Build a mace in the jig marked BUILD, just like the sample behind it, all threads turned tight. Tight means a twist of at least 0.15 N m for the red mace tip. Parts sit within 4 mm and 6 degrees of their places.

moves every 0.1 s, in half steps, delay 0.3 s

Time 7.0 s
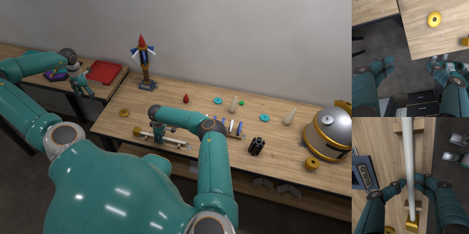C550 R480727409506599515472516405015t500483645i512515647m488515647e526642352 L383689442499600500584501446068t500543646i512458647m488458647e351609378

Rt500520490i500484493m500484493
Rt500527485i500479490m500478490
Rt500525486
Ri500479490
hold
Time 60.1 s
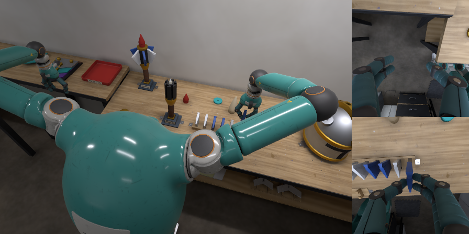C550 R580692415500600501595500469008t500486645i512512646m488511647e591604349 L344689454499600500596501471068t500543646i512458647m488458647e331609384

R442436529499576498500
R439438530499578498500
R439444530500580500500
R437446531500580500500
R434448530499580498500e458458536
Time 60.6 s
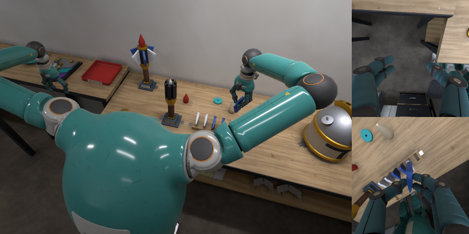C550 R567673421500600500560500420008t500486645i512512646m488511647e587595352 L344689454499600500596501471068t500543646i512458647m488458647e331609384

R435450532501580497500
R435454532502580499500
R435454532500580500500
R435456532500580500500
R433458532502580499500e439464532
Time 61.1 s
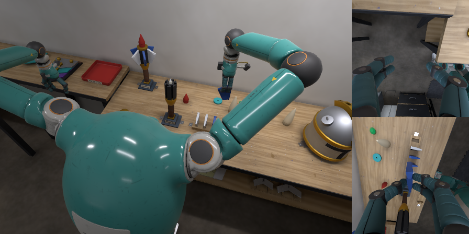C550 R550659430500600500488500401008t500486645i512512646m488511647e576586361 L344689454499600500596501471068t500543646i512458647m488458647e331609384

R435462532501580497500e435466532
R433462532501580497500e432468530
R437470531500578500500e432476530 Le503500501
R435466532502578499500e433480528
R436470529502580499500e447494529
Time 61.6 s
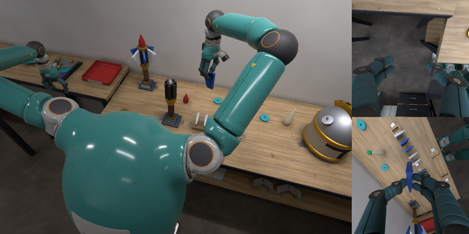C550 R531647438501600500423500436008t500486645i512512646m488511647e561576370 L344689454499600500596501471068t500543646i512458647m488458647e331609384

R434466530502580499500
R438480528500580500500
R440486530500578500500
R444490528502576499500
R451500524501570497500
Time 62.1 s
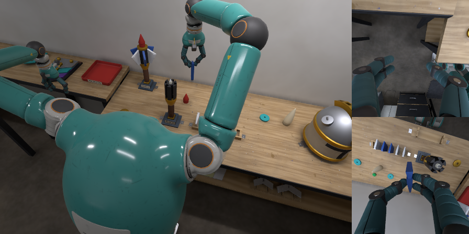C550 R513638447500600500400500506008t500486645i512512646m488511647e543572378 L344689454499600500596501471068t500543646i512458647m488458647e331609384

R463514515502558499500
R476526511502544499500
R489530506500526500500
R498532501
R500522500501502502500
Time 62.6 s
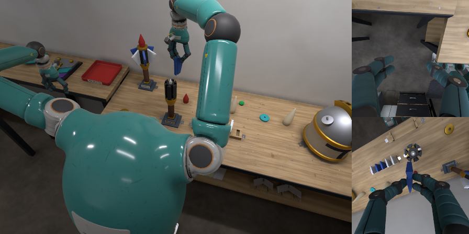C550 R500638453500600500423500564008t500486645i512512646m488511647e527572384 L344689454499600500596501471068t500543646i512458647m488458647e331609384

R500510500
R500504500500500500500
hold
hold
hold
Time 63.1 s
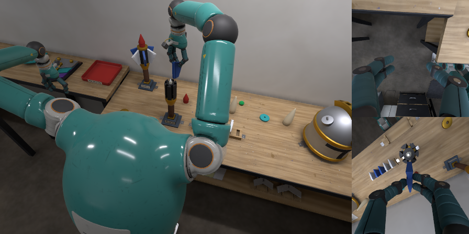C550 R499644454500600500428499570008t500486645i512512646m488511647e526574386 L344689454499600500596501471068t500543646i512458647m488458647e331609384

hold
R497504499502494499500
R496510499506490498500
R498514501
R500516500
R500516500
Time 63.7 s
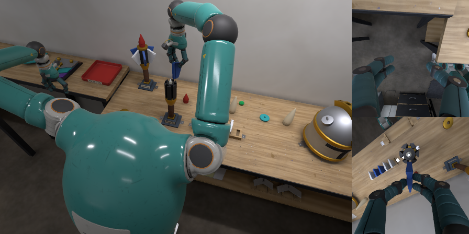C550 R499645454500600501427499568008t500486645i512512646m488511647e526574386 L344689454499600500596501471068t500543646i512458647m488458647e331609384

R500514500
R500510500
hold
hold
hold
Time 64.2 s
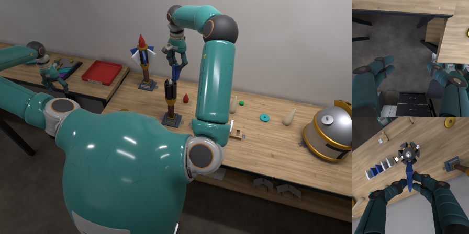C550 R499649454501600503426499567008t500486645i512512646m488511647e526574386 L344689454499600500596501471068t500543646i512458647m488458647e331609384

R500516500
R500534500
R499550498
R499558498
R499558498
R499554498
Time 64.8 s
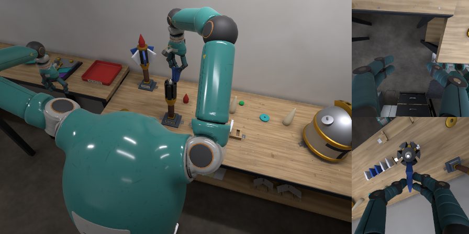C550 R499653454501600502426499567008t500486645i512512646m488511647e526575387 L344689454499600500596501471068t500543646i512458647m488458647e331609384

R500542500
R500532500i500499500m500498499
R500516500t500501500m500499500
Rt500499500i500501500m500501500
Rt500498500i500502500m500503500
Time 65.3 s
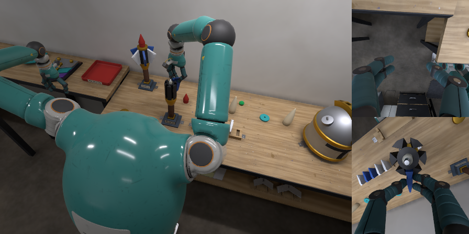C550 R499667454501600502426499567008t500486645i512512646m488511647e526580391 L344689454499600500596501471068t500543646i512458647m488458647e331609384

Rt500496500i500504500m500504500
Rt500496500i500504500m500504500
Rt500498500i500504500m500505500
hold
Rm500502500
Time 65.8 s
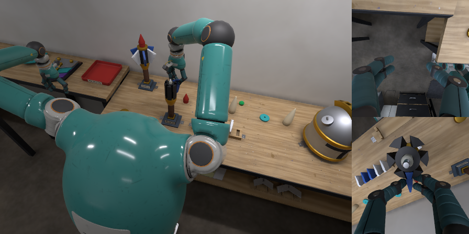C550 R499669454501600503426499567012t500484645i512514647m488513647e526581391 L344689454499600500596501471068t500543646i512458647m488458647e331609384

hold
hold
R500480500
R500458500500498500500
R501438502500496500500
R502430499500492500500
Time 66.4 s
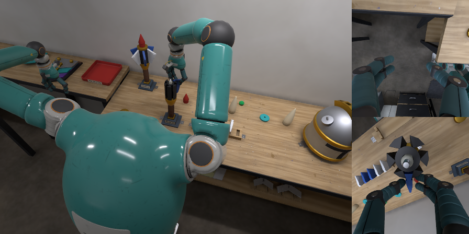C550 R499669454501600503426499567019t500482645i512517647m488518647e526580391 L344689454499600500596501471068t500543646i512458647m488458647e331609384

R509432497498476501500
R522442490498458501500
R535458484498442501500
R545476478498430501500
R553492475498424501500
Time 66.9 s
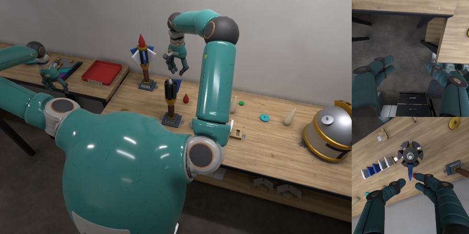C550 R499653453501600503420499559019t500482645i512517647m488518647e528575387 L344689454499600500596501471068t500543646i512458647m488458647e331609384

R555504474498422501500
R556514474498420501500
R556522472499418503500
R558526471498418501500e563518475
R560530470500420500500e555518476
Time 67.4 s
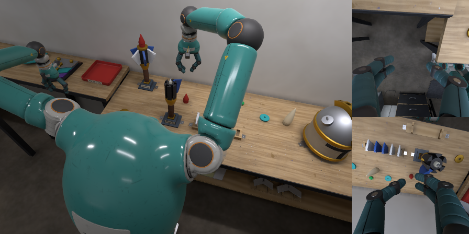C550 R512648447499600502400499498019t500482645i512517647m488518647e544575381 L344689454499600500596501471068t500543646i512458647m488458647e331609384

R560536470500420500500
R558536471498420501500
R558542471498420501500
R558544471500418500500
R558546471500420500500
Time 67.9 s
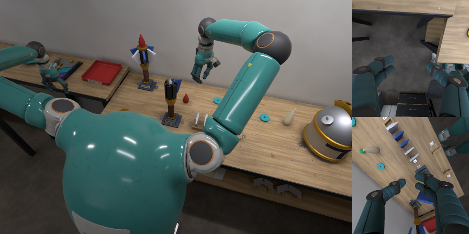C550 R528656439499600501429500429019t500482645i512517647m488518647e561580374 L344689454499600500596501471068t500543646i512458647m488458647e331609384

R560548470498420501500e542532475
R558552471498420501500e537530474
R558556471500420500500
R558560471500418500500
R556560472501418502500
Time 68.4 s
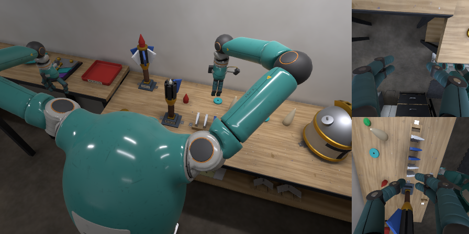C550 R544668431499600500498500400019t500482645i512517647m488518647e576590367 L344689454499600500596501471068t500543646i512458647m488458647e331609384

R556564472501420502500
R552566473500422500500e526532476
R544568476500428500500e518528485
R536564481501436502500e515528488
R524552489501454502500
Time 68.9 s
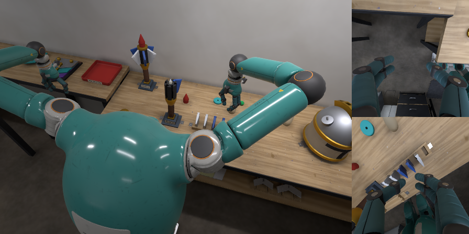C550 R560685423499600500567500426019t500482645i512517647m488518647e586601359 L344689454499600500596501471068t500543646i512458647m488458647e331609384

R513538495502470499500
R503524497500484500500
R501510497500494500500
hold
R500500500
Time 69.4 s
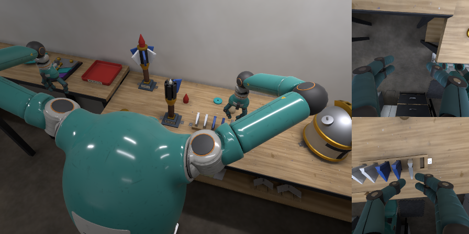C550 R569701419500600500595500469019t500482645i512517647m488518647e590607357 L344689454499600500596501471068t500543646i512458647m488458647e331609384

R500498500500500500500
hold
R498500501
hold
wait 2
R502518499
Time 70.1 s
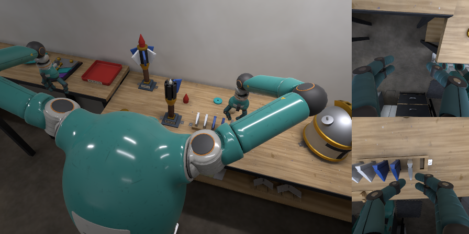C550 R569702418500600500596500472019t500482645i512517647m488518647e590608357 L344689454499600500596501471068t500543646i512458647m488458647e331609384

R502536499
R502550499
R500556500
R499552498
R500538500
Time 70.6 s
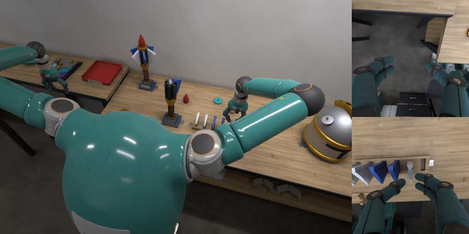C550 R569707418500600500596500472019t500482645i512517647m488518647e590610358 L344689454499600500596501471068t500543646i512458647m488458647e331609384

R500520500
hold
R500500500
Rt500504500i500495500m500495500
Rt500505500m500494500
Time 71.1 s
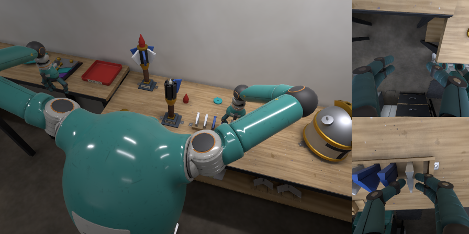C550 R569717418500600500596500472019t500482645i512517647m488518647e589615362 L344689454499600500596501471068t500543646i512458647m488458647e331609384

Rt500505500i500495500m500494500
Rt500505500i500494500m500494500
Rt500500499i500494500m500499500
Rt500502499i500498499m500497499
hold
Ri500501499
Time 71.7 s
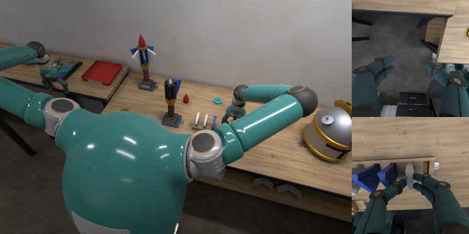C550 R569717418500600500596500472009t500486646i512513647m488512647e589615362 L344689454499600500596501471068t500543646i512458647m488458647e331609384

Rt500503499i500500499m500499499
hold
hold
R500482500e497484499
R500460500
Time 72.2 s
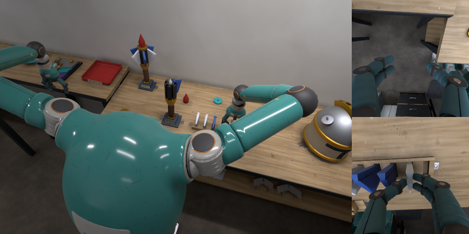C550 R569717418500600500596500472009t500486645i512512647m488511647e589615362 L344689454499600500596501471068t500543646i512458647m488458647e331609384

R500442500
R501428502
R503416501
R500406500
R489408504499490498500
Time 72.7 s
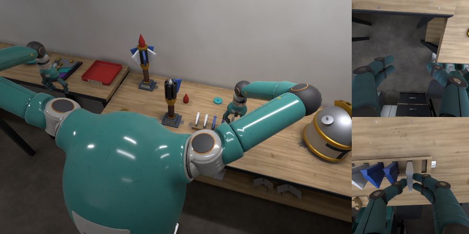C550 R569709418500600500596500472009t500486645i512513646m488512647e590611359 L344689454499600500596501471068t500543646i512458647m488458647e331609384

R477416508499478498500e491468493
R460416514498466501500e483464506
R443414520498458501500
R433416526500452500500
R426422526498450501500
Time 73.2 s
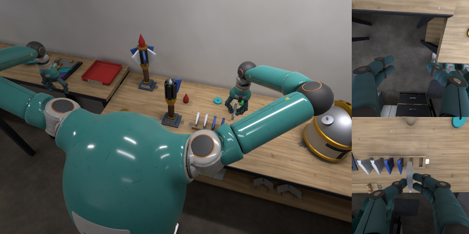C550 R567686419501600501598499480009t500486645i512513646m488512647e589602353 L344689454499600500596501471068t500543646i512458647m488458647e331609384

R423422527498450501500
R421426528500450500500
R419430529501448502500e457468541
R416432527499446503500
R414436528498446501500
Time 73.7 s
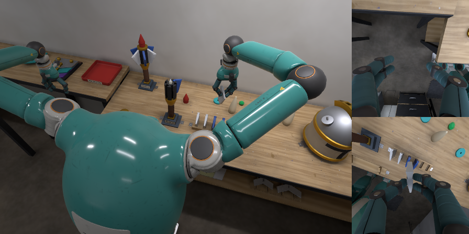C550 R548662426500600500597500524009t500486645i512513646m488512647e582594361 L344689454499600500596501471068t500543646i512458647m488458647e331609384

R411440531500444500500
R408446533500442500500
R409452530500440500500e433484549
R418468527501444502500e437488543
R430484523499450503500
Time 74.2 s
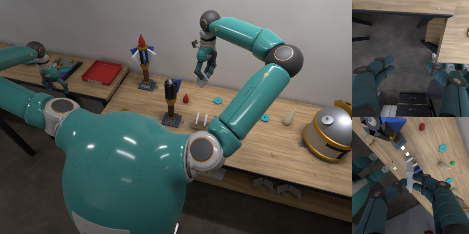C550 R525644434500600500572500569009t500486645i512513646m488512647e568587374 L344689454499600500596501471068t500543646i512458647m488458647e331609384

R451508517498460501500
R470522511501472502500
R487534505503486501500
R498534501
R502522499
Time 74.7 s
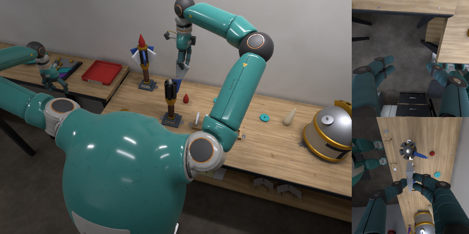C550 R504637440500600499531501595009t500486645i512513646m488512647e553586385 L344689454499600500596501471068t500543646i512458647m488458647e331609384

R502510499
hold
hold
hold
hold
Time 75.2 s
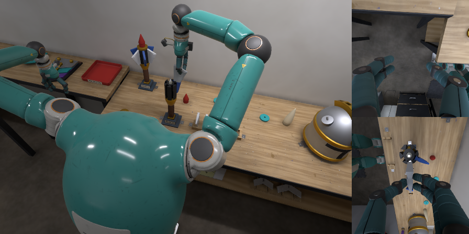C550 R503644441500600500525500597009t500486645i512513646m488512647e554589387 L344689454499600500596501471068t500543646i512458647m488458647e331609384

hold
R498510501499492498500
R499518503498488494500
R499520503499492496500
R500516500
R500516500500498500500
R500514500
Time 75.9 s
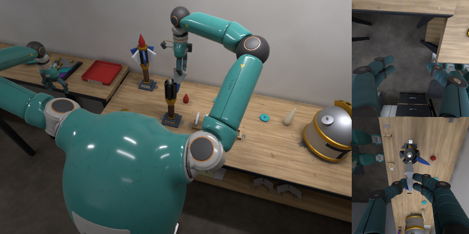C550 R503646441502600500520500598009t500486645i512513646m488512647e553590388 L344689454499600500596501471068t500543646i512458647m488458647e331609384

R500510500
hold
hold
hold
R499516498500502500500
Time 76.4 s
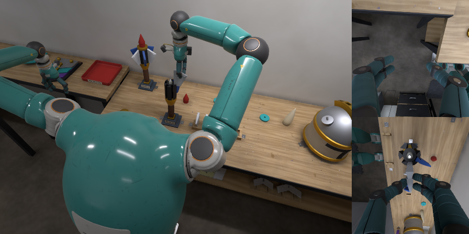C550 R503650441502600500519500598009t500486645i512513646m488512647e553591389 L344689454499600500596501471068t500543646i512458647m488458647e331609384

R499534498
R499550498500502500500e501514508
R497558499e503516508
R497558499500502500500e503520509
R499554498500504500500
R499542498
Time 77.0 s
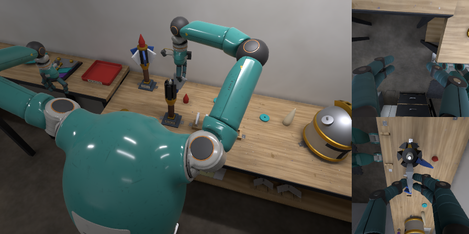C550 R503656441503600499520500598009t500486645i512513646m488512647e554594390 L344689454499600500596501471068t500543646i512458647m488458647e331609384

R500530500i500499500
R500516500t500501500m500499500
Rt500499500i500501500m500501500
Rt500498500i500502500m500502500
Rt500496500i500504500m500504500
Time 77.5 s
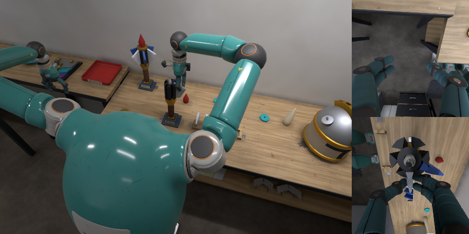C550 R502669441503600500522500598009t500486645i512513646m488512647e555599392 L344689454499600500596501471068t500543646i512458647m488458647e331609384

Rt500496500i500504500m500504500
Rm500504500
hold
hold
hold
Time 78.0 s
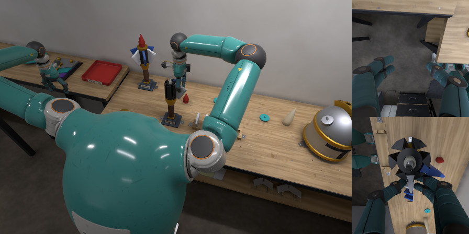C550 R502670441503600499522500598016t500483645i512516647m488515647e555599392 L344689454499600500596501471068t500543646i512458647m488458647e331609384

R500482500
R500462500
R501444502
R503440501500502500500
R509444497500514500500
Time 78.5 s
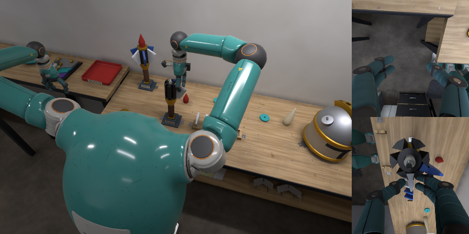C550 R502667441503600500522500598019t500481645i512517647m488517647e555598392 L344689455499600500596501471068t500543646i512458647m488458647e331609384

R523458492500526500500e509472478
R544474487500540500500
R561488481500552500500
R579510472500564500500
R589526469502572499500
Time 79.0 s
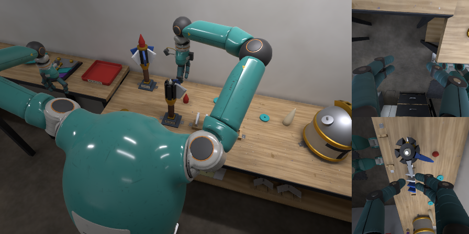C550 R506654440502600500535500594019t500481645i512517647m488517647e556592388 L344689455499600500596501471068t500543646i512458647m488458647e331609384

R593540469500572500500e558502443
R591548470500570500500e555508445
R587556469502568499500e552518450
R583568471502566499500e547522454
R578574475502562499500
